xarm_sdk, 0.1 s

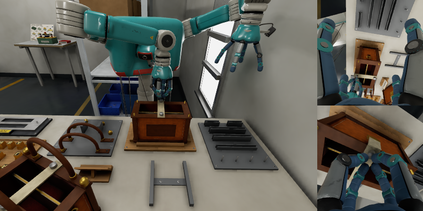R 419 -67 1014, 6 -4 -100, 65 76 1, 11, tips 0 -13 123, 12 0 123, 0 11 123, -12 0 123. L 548 173 1160, 0 0 -100, 84 54 0, 126, tips 0 72 124, 73 0 123, 0 -73 124, -73 0 123. Base. Camera 928 -299 1306, -78 34 -53, 39 92 3
right.set_servo_cartesian([418.5, -67.0, 1013.5, 179.7, 4.2, 139.5])
right.set_gripper_position(74)
right.move_thumb(0.0, -13.3, 123.2)
right.move_index(12.1, 0.0, 123.0)
right.move_middle(0.0, 11.1, 122.7)
right.move_ring(-11.8, 0.0, 122.9)
left.set_servo_cartesian([548.3, 172.9, 1160.2, 180.0, 0.1, 122.3])
left.set_gripper_position(850)
left.move_thumb(0.0, 72.4, 123.6)
left.move_index(72.6, 0.0, 123.0)
left.move_middle(0.0, -72.6, 123.5)
left.move_ring(-73.0, 0.0, 122.9)
base.move(0.0, 0.0, 0.0)

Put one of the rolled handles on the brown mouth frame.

right.set_servo_cartesian([419.0, -66.4, 1016.7, 179.7, 4.2, 139.5])
right.set_gripper_position(159)
right.move_thumb(0.0, -18.3, 123.4)
right.move_index(18.3, 0.0, 123.5)
right.move_middle(0.0, 18.1, 123.0)
right.move_ring(-18.4, 0.0, 123.2)
left.set_servo_cartesian([548.6, 173.1, 1159.9, 180.0, 0.1, 122.4])
left.move_thumb(0.0, 72.5, 123.6)
left.move_index(72.3, 0.0, 123.8)
left.move_middle(0.0, -72.2, 123.7)
left.move_ring(-72.3, 0.0, 123.2)
base.move(-0.2, 0.0, 0.0)
